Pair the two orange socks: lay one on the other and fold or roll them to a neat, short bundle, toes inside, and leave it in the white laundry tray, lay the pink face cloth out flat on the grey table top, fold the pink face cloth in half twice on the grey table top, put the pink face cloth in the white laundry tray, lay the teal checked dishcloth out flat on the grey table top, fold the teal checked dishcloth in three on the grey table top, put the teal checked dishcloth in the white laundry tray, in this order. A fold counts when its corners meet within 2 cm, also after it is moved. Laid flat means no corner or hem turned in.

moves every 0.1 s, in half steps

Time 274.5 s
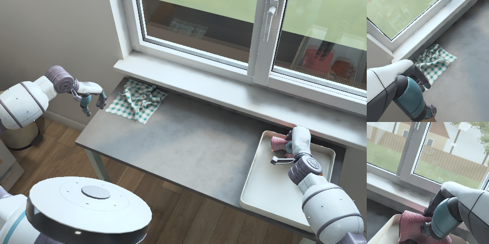C553 R591799448496585552537453580007t521533654i530559654m506560654e607747287 L388803498490599488437484424046t521475653i530409654m506409654e298749403

R474526466509500496500e498518466
R472530467509500496500
R473528469509500496500
R475526474509500496500
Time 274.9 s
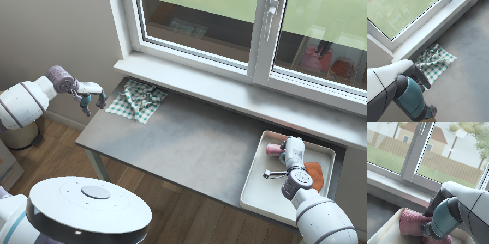C553 R585805441498582557535447577007t521533654i530560654m506560654e606752280 L388803498490599488437484424046t521475653i530409654m506409654e298749403

R485514482
hold
R500500500
hold
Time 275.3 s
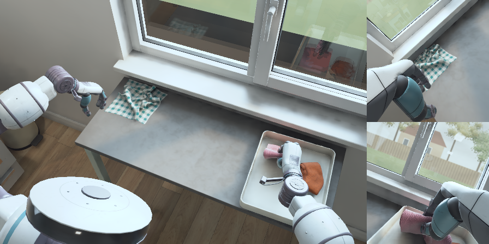C553 R583806439499580560535444575007t521533654i530560654m506560655e606753278 L388803498490599488437484424046t521475653i530409654m506409654e298749403

hold
hold
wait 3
R508480507496498502500
R516460515493498503500
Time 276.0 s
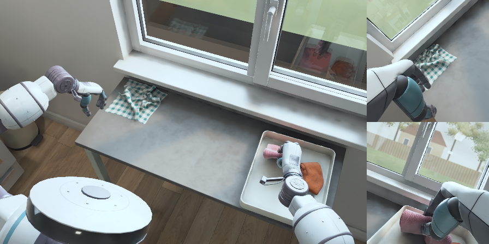C553 R584806440498581559535445576007t521533654i530560654m506560655e606753279 L388803498490599488437484424046t521475653i530409654m506409654e298749403

R524440520490500507500
R531436519486500508500
R542434514487500506500e507444515
R549438506489500505500
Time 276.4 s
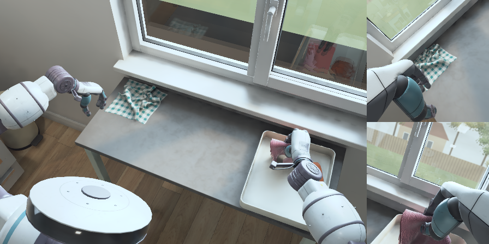C553 R590794443495585552536453580007t521533654i530560654m506560654e608744282 L388803498490599488437484424046t521475653i530409654m506409654e298749403

R556444497491500504500
R558452491491500504500
R558468487
R553484482496500502500
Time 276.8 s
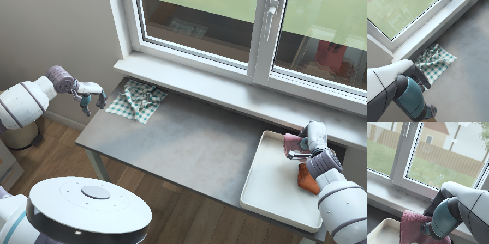C553 R601784442493588547537459583007t521533654i530559654m506560654e608736280 L388803498490599488437484424046t521475653i530409654m506409654e298749403

R548498480
R540502482
R524504489
R509502496
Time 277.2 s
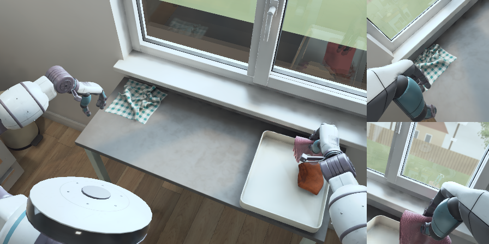C553 R609784438492588547537459583007t521533654i530559654m506560654e608736276 L388803498490599488437484424046t521475653i530409654m506409654e298749403

R500500500
hold
hold
hold
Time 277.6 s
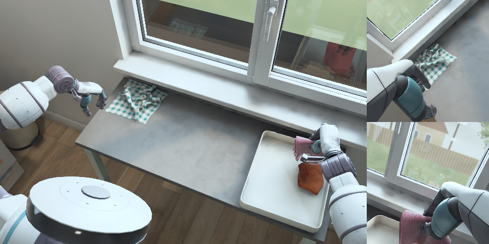C553 R609784438492588547537459583007t521533654i530559654m506560654e608736276 L388803498490599488437484424046t521475653i530409654m506409654e298749403

hold
hold
hold
hold
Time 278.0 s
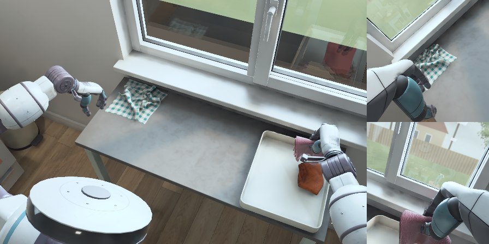C553 R609784438492588547537459583007t521533654i530559654m506560654e608736276 L388803498490599488437484424046t521475653i530409654m506409654e298749403

hold
hold
hold
hold
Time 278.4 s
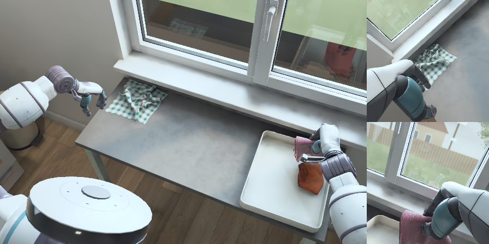C553 R609784438492588547537459583007t521533654i530559654m506560654e608736276 L388803498490599488437484424046t521475653i530409654m506409654e298749403

hold
hold
hold
hold
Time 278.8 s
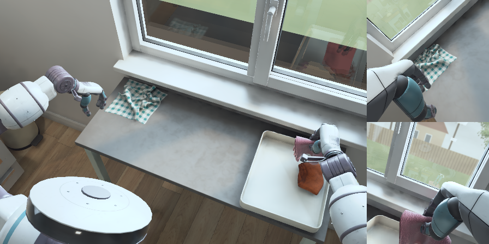C553 R609784438492588547537459583007t521533654i530559654m506560654e608736276 L388803498490599488437484424046t521475653i530409654m506409654e298749403

hold
hold
hold
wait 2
R492498506485500507500
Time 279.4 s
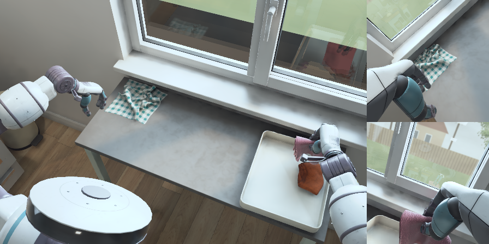C553 R609784438492588547537459583007t521533654i530559654m506560654e608736276 L388803498490599488437484424046t521475653i530409654m506409654e298749403

R483496512473500512500e503474540
R474494516465500516500e503468560
R476496515463500515500
R477496513463500515500
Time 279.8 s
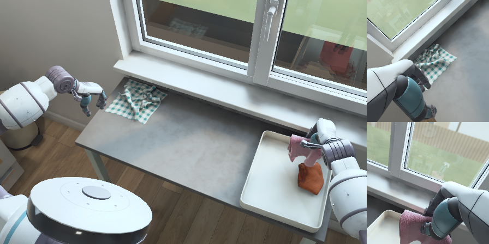C553 R605784440484595527541482590007t521532654i530559654m506560654e608731286 L388803498490599488437484424046t521475653i530409654m506409654e298750403

R479494512464500517500
R480500509464500517500
R481500511464500517500
R483500510463500515500
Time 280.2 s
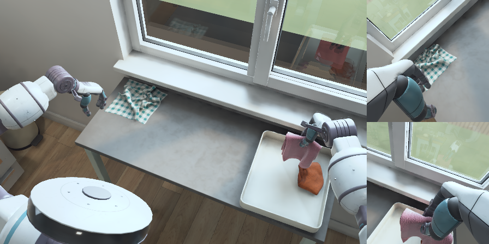C553 R600784441472596503541509591007t521532654i530559654m506559654e607728300 L388802498490599488437484424046t521475653i530409654m506409654e298750403

R483502510463500515500e486476576
R483504510464500517500
R483502510464500517500
R484508507464500517500
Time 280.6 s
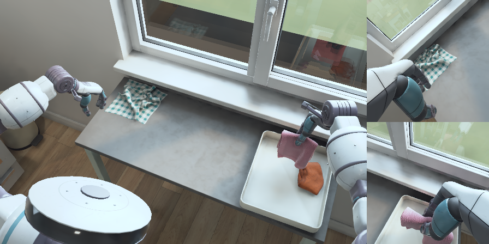C553 R596784442461590479538537585007t521532654i530559654m506559654e604724315 L388803498490599488437484424046t521475653i530409654m506409654e298749403

R483504510465500514500
R484506507465500514500
R481506506463498515500t501512497
R484506507464498517500e464500585
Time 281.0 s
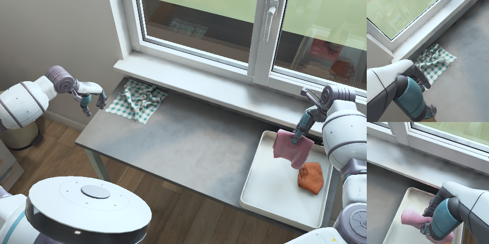C553 R592785442452577458533560573006t521532654i530558654m506559654e599724331 L388803498490599488437484424046t521475653i530409654m506409654e298749403

R484506507464500517500e460500586
R484506507465500514500e457502583
R484504507467500515500
R488504503478498510500
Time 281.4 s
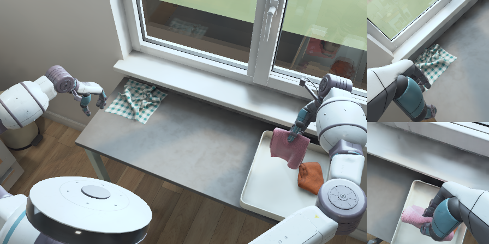C553 R588785443444559441525579556006t521532654i530558653m506559654e591725348 L388802498490599488437484424046t521475653i530409654m506409654e298749403

hold
hold
R501500497499500498500
hold
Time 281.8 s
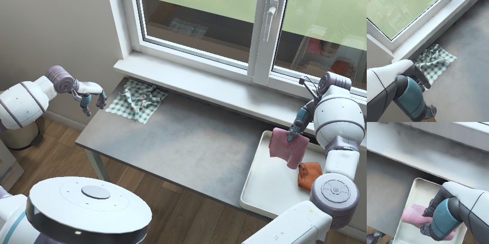C553 R588785442444556439524582552006t521532654i530558653m506559654e589726351 L388802498490599488437484424046t521475653i530409654m506409654e298749403

hold
hold
hold
hold
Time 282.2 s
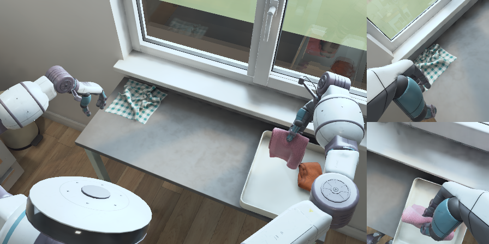C553 R588785443444556438524582552006t521532654i530558653m506559654e589725351 L388803498490599488437484424046t521475653i530409654m506409654e298749403

hold
hold
hold
hold
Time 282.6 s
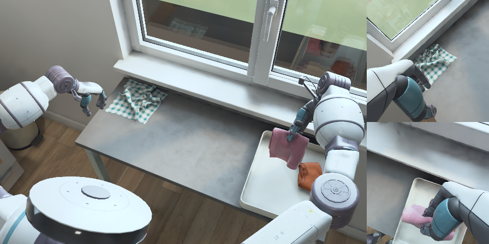C553 R588785443444556438524582552006t521532654i530558653m506559654e589725351 L388803498490599488437484424046t521475653i530409654m506409654e298749403

hold
hold
hold
hold
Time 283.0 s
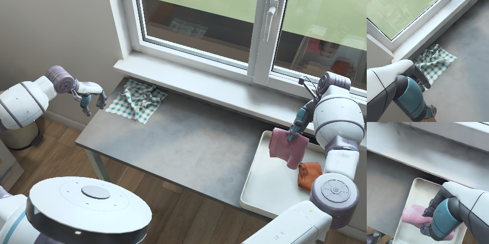C553 R588785443444556439524582552006t521532654i530558653m506559654e589725351 L388803498490599488437484424046t521475653i530409654m506409654e298749403

hold
hold
hold
R499500503500498500500
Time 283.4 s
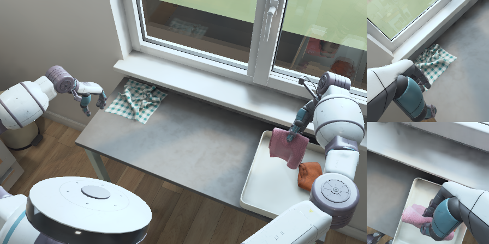C553 R588785443444556439524582552006t521532654i530558653m506559654e589725351 L388803498490599488437484424046t521475653i530409654m506409654e298749403

R486498508501486502500
R473498517503470501500
R464496523504462500500
R462496524504460498500
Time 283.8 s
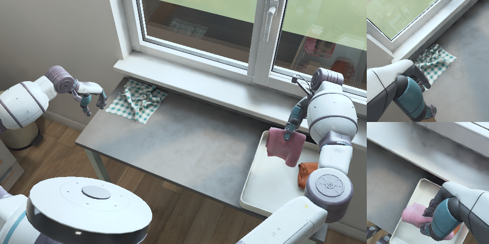C553 R584785445455557431514581557006t521532654i530558653m506559654e586726356 L388803498490599488437484424046t521475653i530409654m506409654e298749403

R463496521504460498500
R465496520504458498500
R464496518504460500500e474492534
R463496519504460500500e474490534
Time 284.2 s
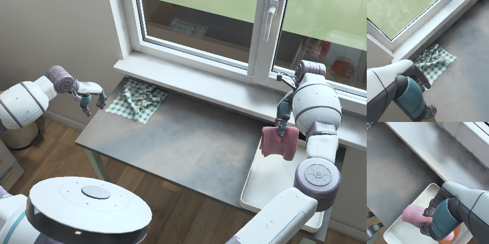C553 R578784449476559423498579561006t522532654i530558653m506559654e580725363 L388803498490599488437484424046t521475653i530409654m506409654e298749403

R461496520504460500500e474490529
R462496522505460502500e473490528
R461496520505460502500e476492524
R461496520505460502500
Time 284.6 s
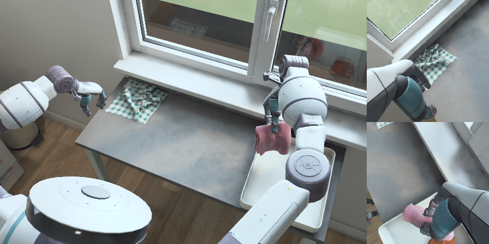C553 R571784453498562421480577561006t522532654i530558654m506559654e575723368 L388803498490599488437484424046t521475653i530409654m506409654e298749403

R459498521505462502500
R459498521506462504500
R457500522506460504500
R456500520506460504500
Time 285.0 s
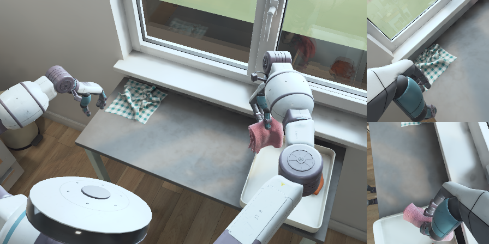C553 R563784457518565426462574556006t522532654i530559654m506559654e571723373 L388803498490599488437484424046t521475653i530409654m506409654e298749403

R454500521505462506500
R455500523505462506500e477494517
R455504523507462506500
R458510519507462506500
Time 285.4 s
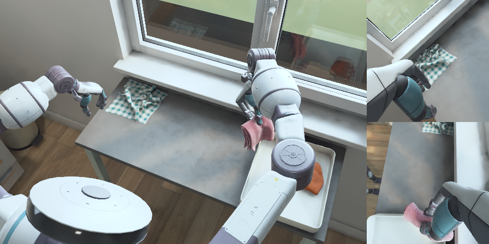C553 R555784462534569437445569546006t523532654i530559654m506559654e566722377 L388802498490599488437484424046t521475653i530409654m506409654e298749403

R473530512504474505500 L500500500
R487548506503486503500
R505556496502494505500
R519548489507498510500
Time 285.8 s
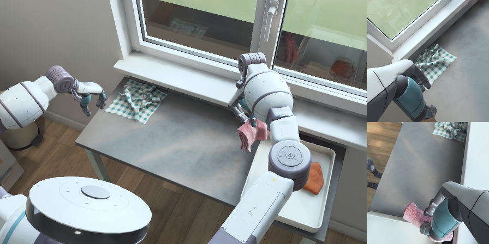C553 R551792464540572444437566540006t523532654i530559654m506559654e566727377 L388803498490599488437484424046t521475653i530409654m506409654e298749403

R535530480512500517500e548518461
R544514471514502522500e560512444
R549504467517500527500
R549504467518500529500
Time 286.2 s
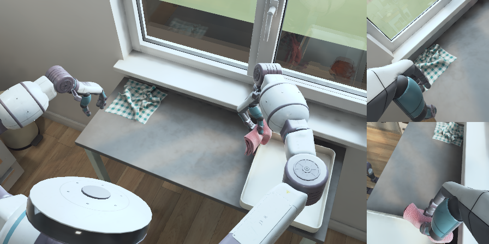C553 R559797459529582451428553546006t523533654i530559654m506559654e577731367 L388802498490599488437485424046t521475653i530409654m506409654e298749403

R548508470520500530500
R545512473521500532500
R541510475520500535500
R539512474520500535500e539536436
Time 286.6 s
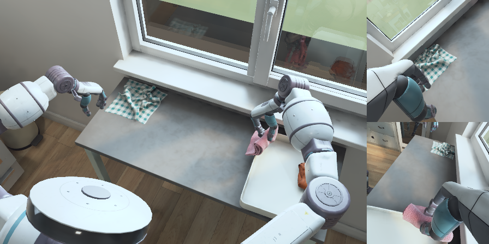C553 R567799454510593463419529551006t523533653i530560654m506559654e588738353 L388803498490599488437484424046t521475653i530409654m506409654e298749403

R536514477522502534500e535536438
R534514478522502534500
R534518478520500535500
R534518478520500535500
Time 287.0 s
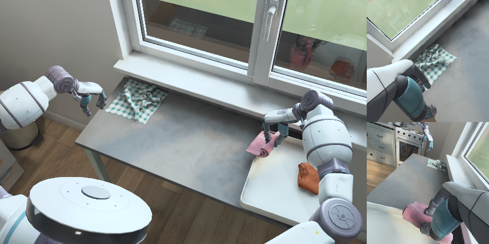C553 R573802450487597478416501554006t523533653i530560654m506559654e594746341 L388802498490599488437484424046t521475653i530409654m506409654e298749403

R535522480522500534500
R533522481522500534500
R530524480522500534500e505546472
R528524480519500531500e501540478
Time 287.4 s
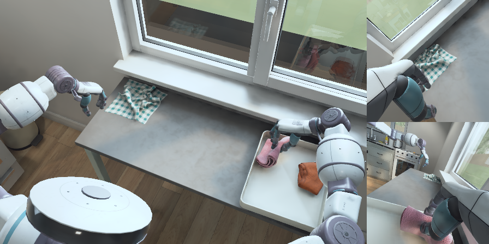C553 R579806447464593493419473552006t523534653i530560654m506560654e596756333 L388802498490599488437484424046t521475653i530409654m506409654e298749403

R518516487511500519500
hold
R498500501501500502500
hold
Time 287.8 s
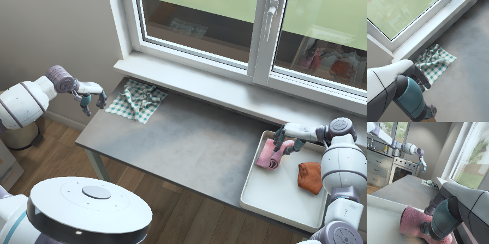C553 R581808446456590498422463550006t523534653i530561654m506560654e596759332 L388802498490599488437484424046t521475653i530409654m506409654e298749403

hold
hold
hold
hold
hold
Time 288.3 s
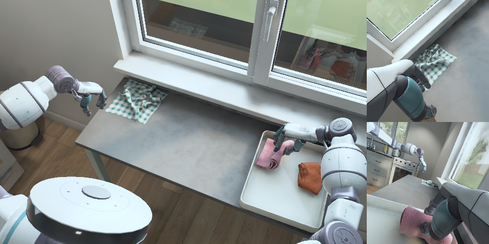C553 R581808445456590498422463551006t523534653i530561654m506560654e596760332 L388803498490599488437484424046t521475653i530409654m506409654e298749403

R511510495505498506500
R521520488511498515500
R529530482514498520500
R531530481514498520500
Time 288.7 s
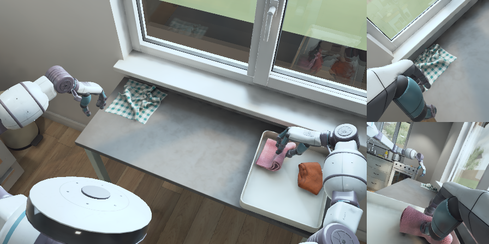C553 R584811444449586502425454547006t523534653i530561654m506560654e595764331 L388803498490599488437484424046t521475653i530409654m506409654e298749403

R531528481511498519500
R530528480510500517500e483540510
R528526480510500517500
R525526482508500514500
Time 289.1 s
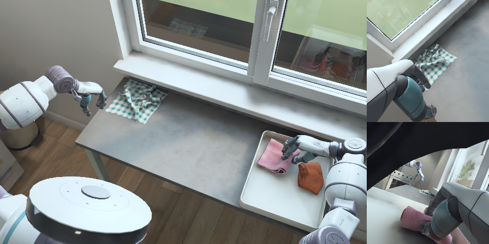C553 R590816440438578509432441543006t523534653i530561654m506560654e591771333 L388802498490599488437484424046t521475653i530409654m506409654e298749403

R517514490506500508500
hold
hold
hold
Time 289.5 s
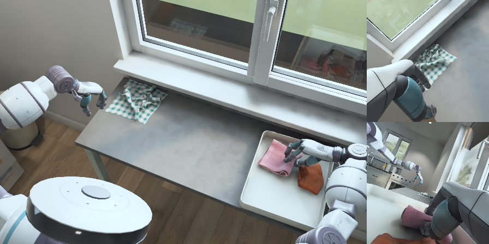C553 R592818439435575511434437541006t523534653i530561654m506560655e590773334 L388803498490599488437484424046t521475653i530409654m506409654e298749403

hold
hold
R495506504497500497500
R488510508496500495500
R483508510
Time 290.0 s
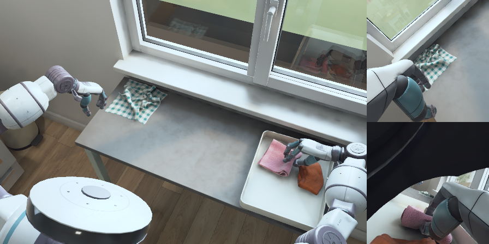C553 R591819440436577509433439542006t523534653i530561654m506560654e590773335 L388802498490599488437484424046t521475653i530409654m506409654e298749403

R482504508499500498500
R484502509
R486500508
R489500505
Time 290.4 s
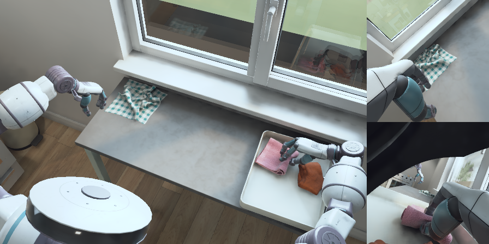C553 R587820441437577509432440543006t523534653i530561654m506560654e590774334 L388802498490599488437484424046t521475653i530409654m506409654e298749403

hold
hold
hold
R502498499t499508498i499497499m500501499
R502496499t499501500i500510502m500513501
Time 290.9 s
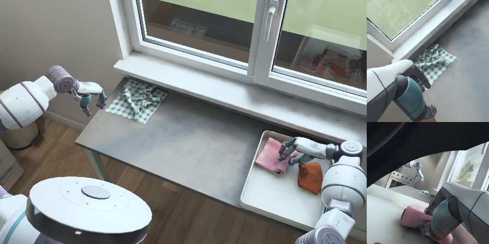C553 R587819441437577509432440543007t523534653i530562655m505561654e590774334 L388803498490599488437484424046t521475653i530409654m506409654e298749403

R502496499t498493500i500523502m500522501
R502496499t499491500i500526501m500524500
R504494498t499491500i500524497m500515499
R504494498i500513498m500511500
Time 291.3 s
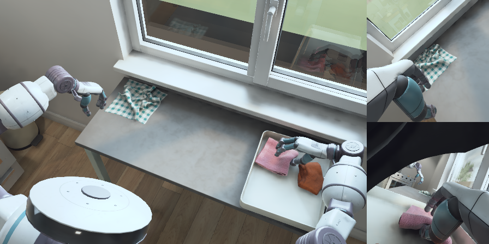C553 R587818441437577509433440543042t521525653i530589655m505586654e590773334 L388803498490599488437484424046t521475653i530409654m506409654e298749403

R502494499t500498500i500505499m500506500
R502496499
R504494498
R504494498
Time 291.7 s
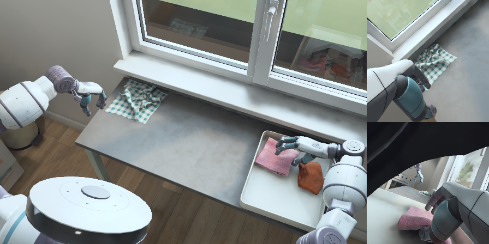C553 R588817441437577509433440543047t521524653i530592655m505591654e591773333 L388803498490599488437484424046t521475653i530409654m506409654e298749403

R502494499t500501500
R502496499
R505494496
R510492493
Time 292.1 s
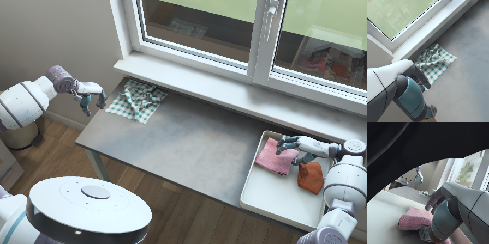C553 R589816440437577509432440543046t521525653i530592655m505591654e591773333 L388803498490599488437484424046t521475653i530409654m506409654e298749403

R520488486
R529482482
R532474479497502497500e517476484
R527464481492504493500
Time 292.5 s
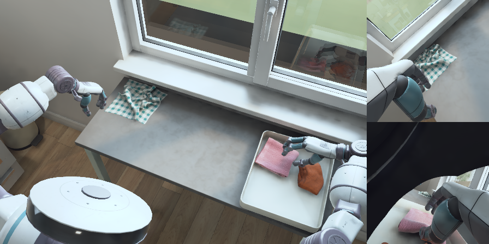C553 R594812437438578509432441544046t521525653i530592655m505591654e593770331 L388803498490599488437484424046t521475653i530409654m506409654e298749403

R518444485488510483500
R506430493483516477500
R491430500480522472500
R475442507482524471500e534442439
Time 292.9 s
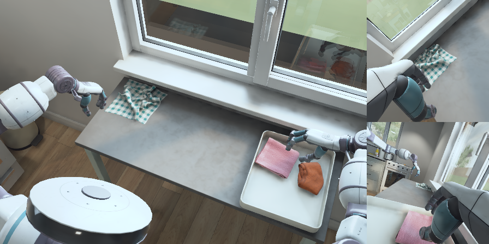C553 R595800436453588505430459558046t521525653i530592655m505591654e600761320 L388802498490599488437484424046t521475653i530409654m506409654e298749403

R458460515485524472500
R443474519486524474500
R430488525488526473500
R423492529489528472500
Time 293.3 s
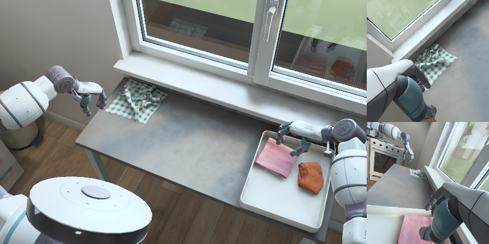C553 R584796440472596502435480573046t521525653i530592655m505591654e604752312 L388803498490599488437484424046t521475653i530409654m506409654e298749403

R419494530489528472500e506464495
R419494530488528475500e503460512
R420494532488528475500e499460527
R419498530489526472500e495464537
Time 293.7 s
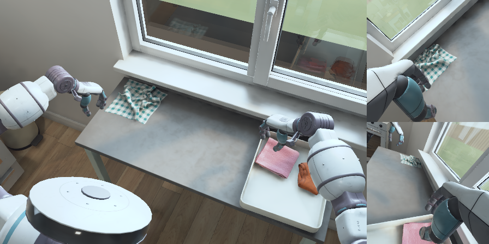C553 R569795446491600496449498586046t521525653i530592655m505591654e604745314 L388803498490599488437484424046t521475653i530409654m506409654e298749403

R426498529490524474500e492466541
R438498524492520477500e489470544
R463498515494512487500
hold
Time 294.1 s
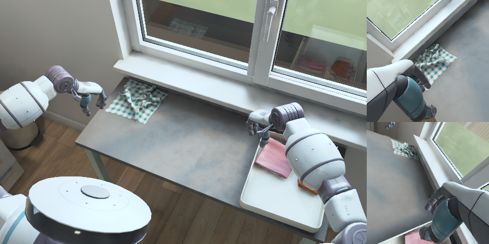C553 R559794450504600491460509591046t521525653i530592655m505591654e602739322 L388803498490599488437484424046t521475653i530409654m506409654e298749403

hold
hold
hold
hold
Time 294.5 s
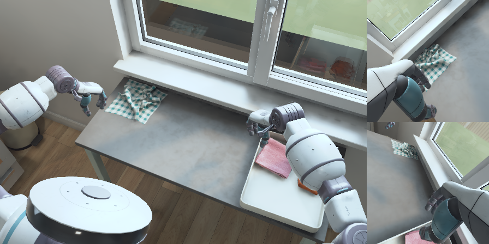C553 R559794449503600492460509591046t521525653i530592655m505591654e602739322 L388802498490599488437484424046t521475653i530409654m506409654e298749403

R498498501
hold
hold
hold
R470504511500502500500 L502502504500498500500
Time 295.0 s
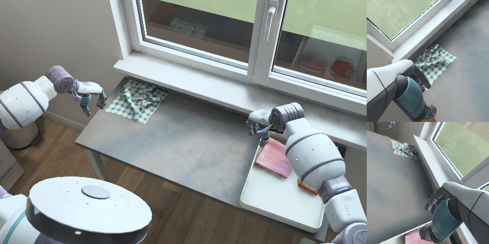C553 R559794450503600492460509591046t521525653i530591655m505591654e602739322 L388802498490599488437484424046t521475653i530409654m506409654e298749403

R440508523 L503504507
R410514534499502498500e480500557 L504508509500496500500
R400516541e472502570 L505510511500496500500
R392518543497500499500e467502577 L505510511500496500500
